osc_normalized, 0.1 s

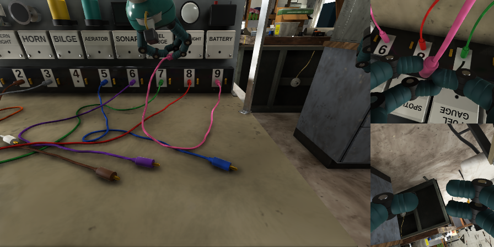R 502 -344 132, 67 0 -74, 27 93 25, 26, tips 0 -22 129, 12 21 131, -12 21 131. L 636 37 139, 61 -23 -76, 9 97 -22, 0, tips 0 9 129, 12 -16 132, -12 2 128. Base. Head 0 29. Camera 191 0 193, 88 0 -48, 0 -100 0

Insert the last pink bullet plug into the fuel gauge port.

[0.000, 0.000, 0.000, 0.000, 0.000, 0.000, 0.59, 0.000, 0.000, 0.000, 0.000, 0.000, 0.000, 0.000, 0.000, 0.000, 0.059, 0.069, 0.018, -0.011, 0.007, 0.114, 1.00, 0.000, 0.000, 0.000, 0.000, 0.000, 0.000, 0.000, 0.000, 0.000, 0.000, 0.000, 0.000, 0.000, 0.000]
